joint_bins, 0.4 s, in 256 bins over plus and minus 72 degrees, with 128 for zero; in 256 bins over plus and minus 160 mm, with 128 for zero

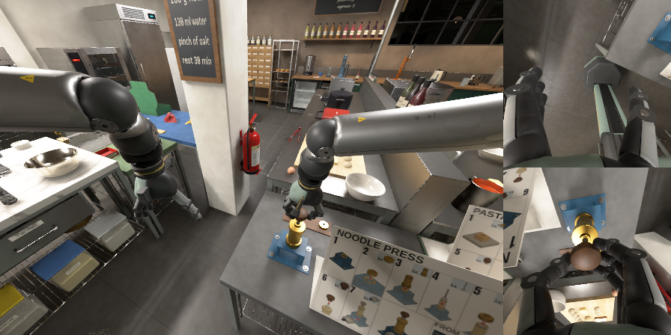R joints 124 25 -120 112 -67 15 107, 518 -124 262, 14 -3 -99, 40 92 3, 41, tips 0 -32 144, 23 17 146, 0 26 147, -23 15 145. L joints -31 134 49 128 -72 33 -108, 415 253 344, 0 0 -100, 0 -100 0, 126, tips 0 76 145, 23 -74 147, 0 -74 147, -23 -74 147. Torso joints 774. Base. Camera 142 8 716, 80 7 -59, 8 -100 0

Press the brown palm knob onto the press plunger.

125 128 127 128 129 125 128 52 128 128 128 128 128 128 128 128 128 128 128 128 128 128 128 128 128 128 128 255 128 128 128 128 128 128 128 128 128 128 128 128 128 128 128 128
